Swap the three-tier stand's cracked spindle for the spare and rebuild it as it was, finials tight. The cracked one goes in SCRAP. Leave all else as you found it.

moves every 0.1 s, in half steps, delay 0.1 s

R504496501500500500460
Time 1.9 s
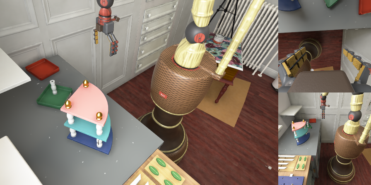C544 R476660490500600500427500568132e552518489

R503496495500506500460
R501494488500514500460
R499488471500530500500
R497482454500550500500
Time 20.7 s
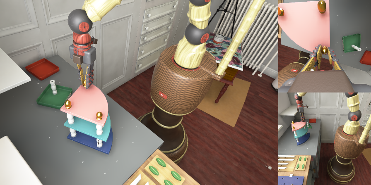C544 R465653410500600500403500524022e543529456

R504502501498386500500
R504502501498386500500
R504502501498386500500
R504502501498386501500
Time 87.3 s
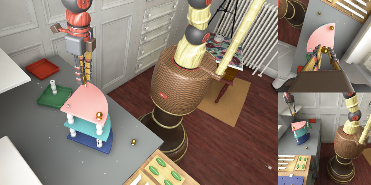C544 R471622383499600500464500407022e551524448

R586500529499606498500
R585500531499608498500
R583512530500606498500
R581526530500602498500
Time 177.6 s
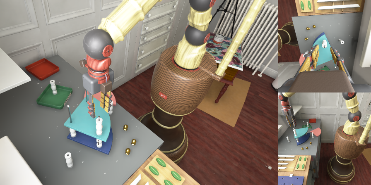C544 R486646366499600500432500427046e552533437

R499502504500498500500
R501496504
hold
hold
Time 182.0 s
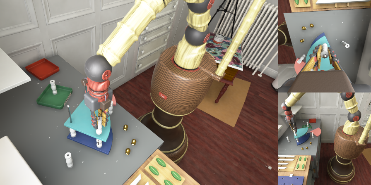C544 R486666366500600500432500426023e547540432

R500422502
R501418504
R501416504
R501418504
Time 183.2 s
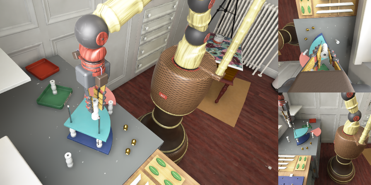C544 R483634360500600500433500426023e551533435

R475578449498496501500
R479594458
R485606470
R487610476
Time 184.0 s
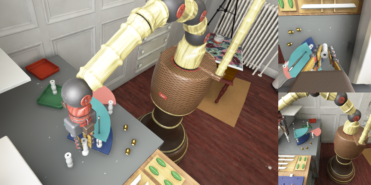C544 R475675342501600501435501424023e538559417

R491606486
R494594490
R497576497
R500558502
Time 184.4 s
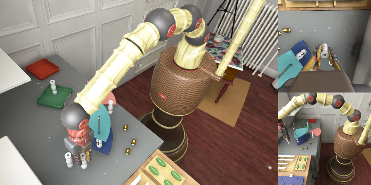C544 R474696339501600501436501424023e534574411

R499536504
R499520504
R501508504
R501502504
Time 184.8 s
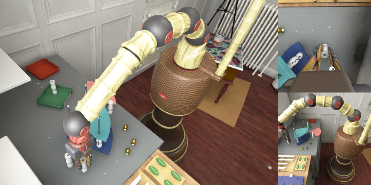C544 R473703339501600500435500424023e533580410

hold
hold
R500496502500500500523
hold
hold
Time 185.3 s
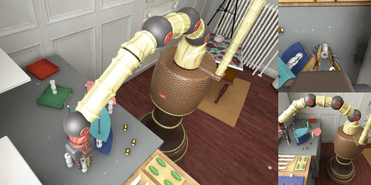C544 R473704339500600500435500424023e533580410

hold
hold
R501496504
hold
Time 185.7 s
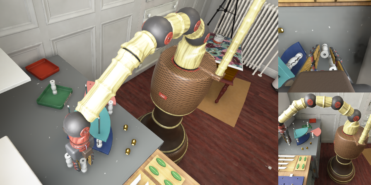C544 R473704339500600500435500424043e533581410

hold
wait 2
R501486502
R501472502
R501448502
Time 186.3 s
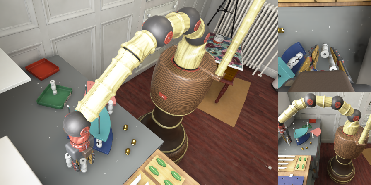C544 R474703339500600500435500424046e533580410

R501430506498500501500
R502408509495500503500
R503392513492500506500
R505386522485502513500
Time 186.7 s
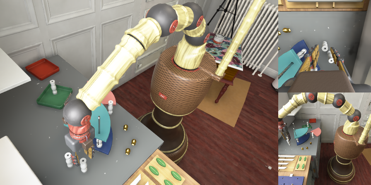C544 R474688340499600498435497424046e535571413

R507386530479502520500
R510388535474502523500
R508388535474502525500
R508390535474502525500
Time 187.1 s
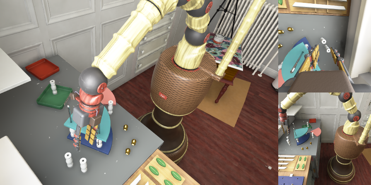C544 R475666345485597482436477426046e544548425

R510394535472502524500
R513398540469502527500
R515406549466504529500
R519428550469504527500
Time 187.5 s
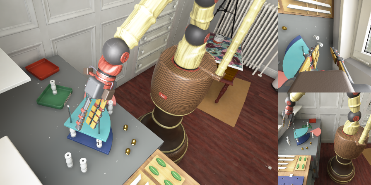C544 R477645352467587463442450435046e558530442

R518450545474502525500
R515468541478502522500
R513472538478502522500
R517480539479502520500
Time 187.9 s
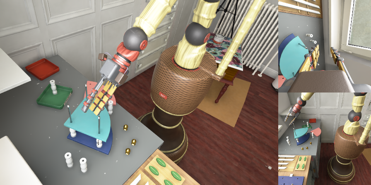C544 R481636361452572449451430447046e569521456

R519486542479502520500
R517488541479502520500
R519490542477504519500
R527492552471514526500
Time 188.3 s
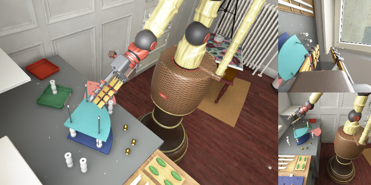C544 R485633368443556440462417459046e575520463

R533498568467528533500
R537508579468538540500
R537518579472542541500
R535542576476538540500
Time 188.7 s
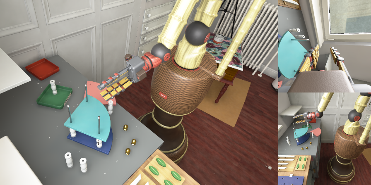C544 R492633381422527444477404484046e579523464

R534564572479528536500
R533586559485516527500
R528598546490508516500
R523606534496502509500
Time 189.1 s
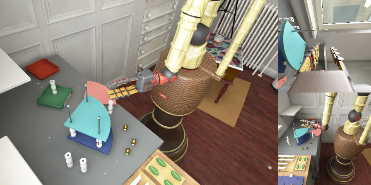C544 R498646394411503455497400499046e574540448

R520610527
R517610523
R516606520
R516596520
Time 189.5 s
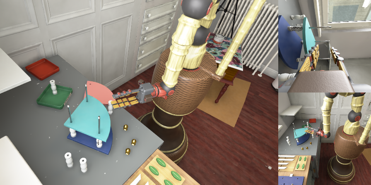C544 R502668398410500456500400500046e567561434

R514582518
R507562512
R499544506
R490524500
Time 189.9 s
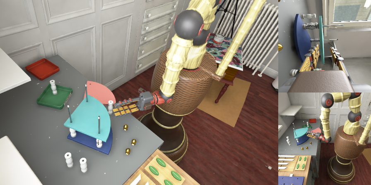C544 R504684401410499456500400500046e564579428

R488510499
R490500500
R496496501e512496519
Re514496518
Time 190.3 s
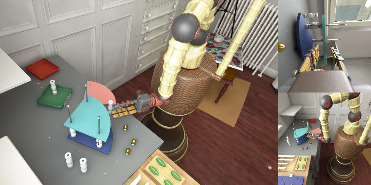C544 R502687400410500456500400500046e562582427

hold
hold
hold
hold
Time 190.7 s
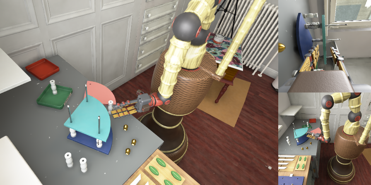C544 R502686400410500456500400500046e563582429

hold
R494496499
R485496494500502500500
R470496487
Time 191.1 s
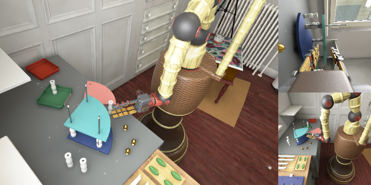C544 R502686400410500456500400500046e563582429

R461498482
R459498484
R466496488
R477496492
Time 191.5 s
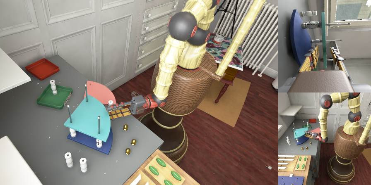C544 R494687396410500457500400500046e559582430

R485496494
R492496498
hold
hold
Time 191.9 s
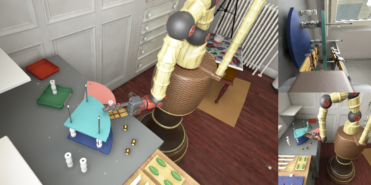C544 R491686395410500456500400500046e557582430

R500496502498500500460
R500496502498500500460
R500498502500500500460
hold
hold
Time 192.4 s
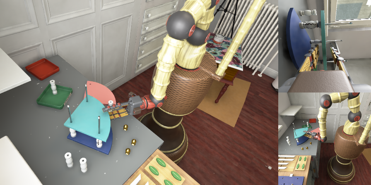C544 R491686395410500456500400500046e557582430

R500496502500500500460
R501496502500500500461
hold
hold
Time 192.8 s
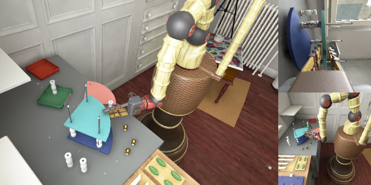C544 R491686395410500456500400500022e557582430

hold
hold
hold
hold
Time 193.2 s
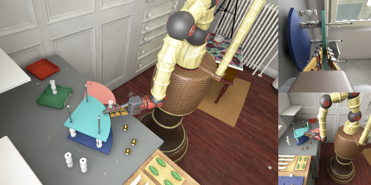C544 R492687395410500456500400500013e557582430

hold
R499486504
R499474504
R500452502
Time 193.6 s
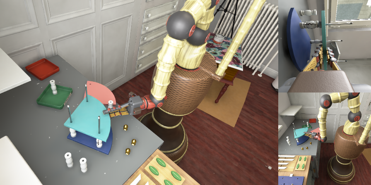C544 R492686395410501456500400499012e557581430

R501436502
R500422502
R499420504
R498418501
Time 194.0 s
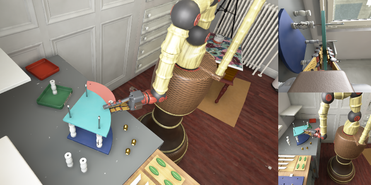C544 R492675395410501456499400499012e560570434

R500420502
R500418502
R499422504
R499426504e526448539
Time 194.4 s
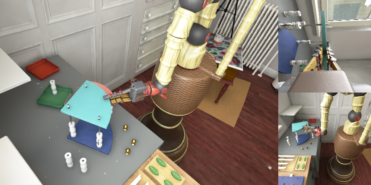C544 R492660395410501456499400499012e565556441

R498436508498500501500
R498448524498496501500
R498458545498494501500
R496468575500490502500
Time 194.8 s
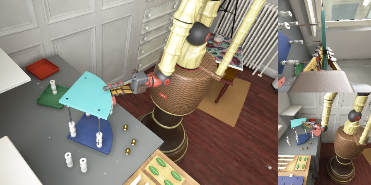C544 R491647396410501456499400500012e570546449

R496470596500488502500
R495476608500486502500
R495478608500488502500
R496484604500488502500
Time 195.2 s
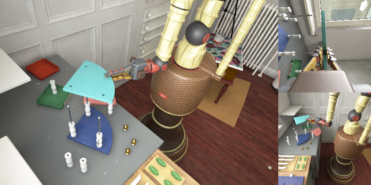C544 R491642413415501448499400500012e568539464

R497488598498488501500
R498498594498488501500
R498510594500490502500
R497532592500490502500
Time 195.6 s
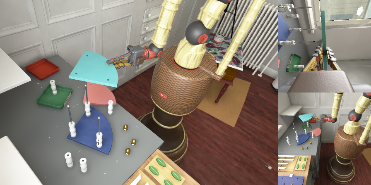C544 R491640433420501440499400501012e566537480

R498558586500490502500
R498580576500490502500
R499594564500492500500
R500598553500494500500
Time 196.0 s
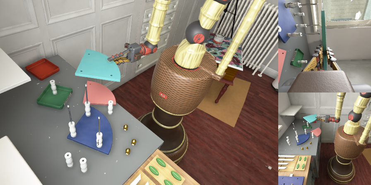C544 R490650450426500433500400501012e555547495

R501602548500496500500
R503602546500496500500
R503602546500496500500
R503602546502496499500
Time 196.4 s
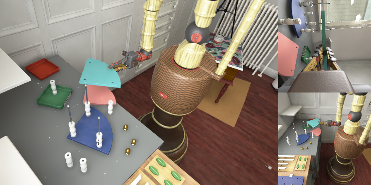C544 R490671460429499430500400502012e543568508

R501602546502496499500
R500598543500494500500
R501594539500496500500
R502582533500498498500
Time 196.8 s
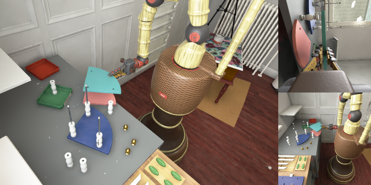C544 R490690468431499427500400502012e538589519

R503566523502498499500e473564537
R504548511
R501532504
R501514502
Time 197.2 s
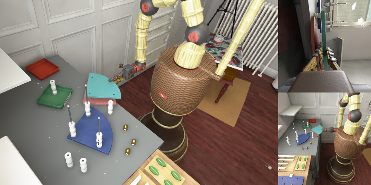C544 R490707474434499425499400502012e534603527

R502504500
hold
hold
hold
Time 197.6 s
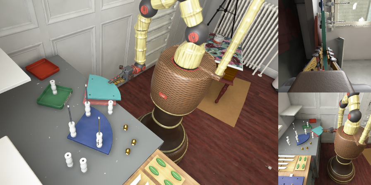C544 R489710474434500425499400501012e534605527

hold
hold
hold
R503496497
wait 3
R504500501498500501500
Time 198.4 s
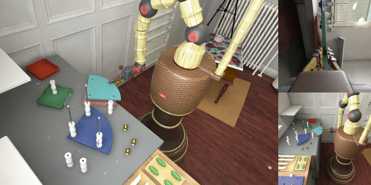C544 R490710474434500425499400501012e534605527

R503506503
R503516503498500501500
R501520502
R502516500
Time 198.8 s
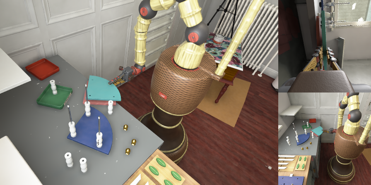C544 R490712474434498425500400503012e533608528

R502508500500500502500
hold
hold
hold
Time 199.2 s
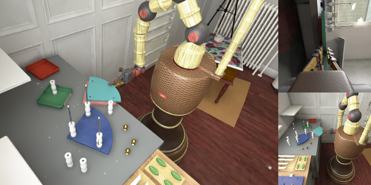C544 R490714474434498425500400503012e533611528

R502498500500500500532
hold
hold
hold
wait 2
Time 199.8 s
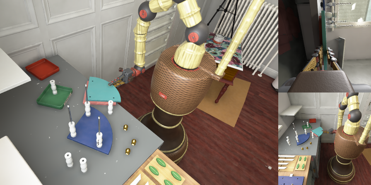C544 R490715474434498425500400503016e533612528

hold
hold
hold
hold
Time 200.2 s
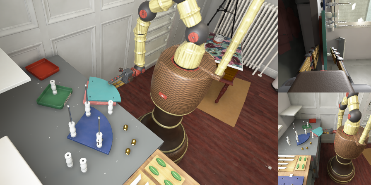C544 R490715474434498425500400503044e533612528

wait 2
R509496506
R519498517
R531498532
R541498545
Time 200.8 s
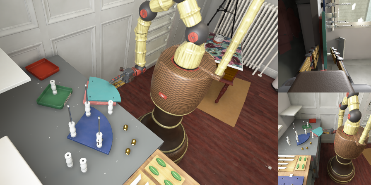C544 R492715476434498425500400503044e534612529

R541488545
R534476537
R522452522
R512430509
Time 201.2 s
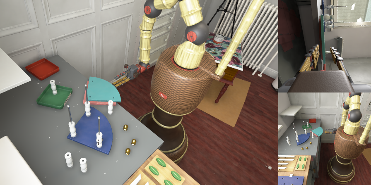C544 R499712484434498425500400503044e541610538

R504406501
R502392499
R502384500
R502382500
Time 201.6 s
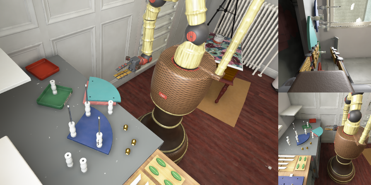C544 R499693485433499425500400502044e545593537

R500382500
R500380498498500501500
R501382488497500497500
R502386476494502492500
